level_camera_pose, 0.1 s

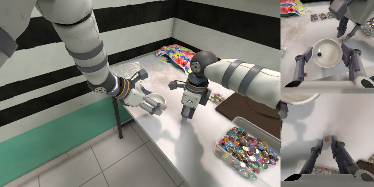R 175 428 339, 0 100 0, 52 0 85, 26. L 54 376 373, 70 65 30, 40 0 -92, 82. Camera 466, 0 67 74, 100 0 0
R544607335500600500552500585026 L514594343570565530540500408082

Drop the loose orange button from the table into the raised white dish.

R543610335500600500552500585026 L514594343570565530540500408079
